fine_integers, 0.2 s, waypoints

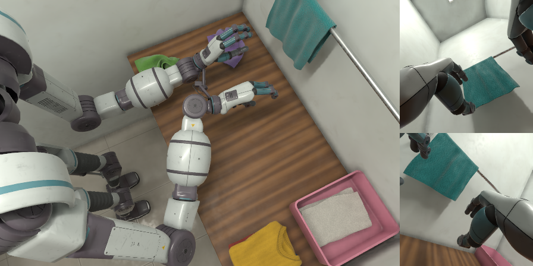R 732 -66 232, 75 -19 -63, 61 -16 77, 70, tips 21 13 153, 30 103 155, 6 103 155. L 764 137 285, 99 -13 4, 4 0 -100, 70, tips 21 -13 153, 30 -103 155, 6 -103 154. Base. Camera 346 -388 1148, 13 30 -94, 91 -41 0
73197,-6642,23229,18655,14349,6872,6992,2126,1278,15330,2966,10306,15457,587,10313,15455,76412,13708,28546,-11128,12699,-13235,6973,2119,-1297,15314,2986,-10309,15451,557,-10311,15426,0,0,0

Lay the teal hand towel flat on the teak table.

74083,-5843,24291,17167,14818,8120,7004,2132,1254,15329,2964,10326,15457,589,10331,15458,76899,13816,28777,-11052,12545,-13354,6993,2120,-1277,15313,2983,-10258,15451,558,-10323,15430,2,-1,0
